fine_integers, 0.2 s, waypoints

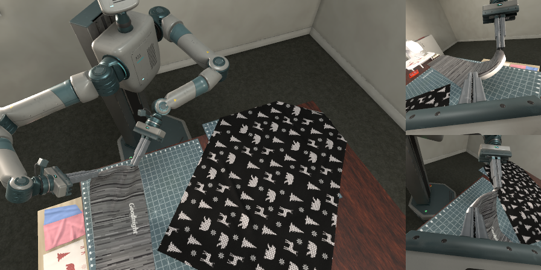R 209 -581 221, 33 71 -62, 94 -28 17, 2. L 333 -470 219, -2 -92 -39, -98 9 -17, 2. Camera 822 -802 1177, -25 50 -83, 91 42 -2
20903,-58131,22054,-19683,-15886,-10880,173,33328,-46965,21925,13536,-16677,10911,171

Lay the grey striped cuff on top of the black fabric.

24790,-59708,29180,-19084,-15140,-12961,0,37266,-48851,28857,12880,-16035,12658,0
